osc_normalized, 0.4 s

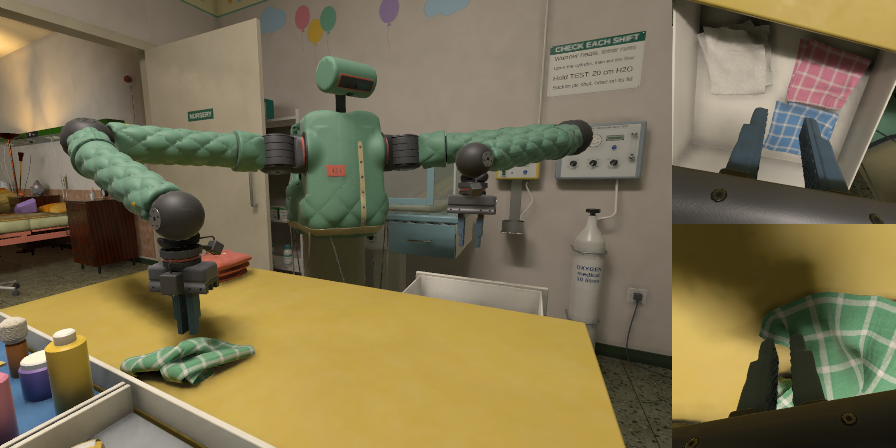R 689 -446 861, 0 0 -100, 37 93 0, 12. L 563 216 952, 6 -6 -100, -67 -74 0, 29. Base. Camera 1330 -298 1143, -97 20 -16, 21 98 -2

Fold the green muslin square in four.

[-0.034, 0.042, 0.006, 0.000, 0.000, -0.007, 0.49, 0.000, 0.000, 0.000, 0.000, 0.000, 0.000, 0.48, 0.000, 0.000, 0.000]
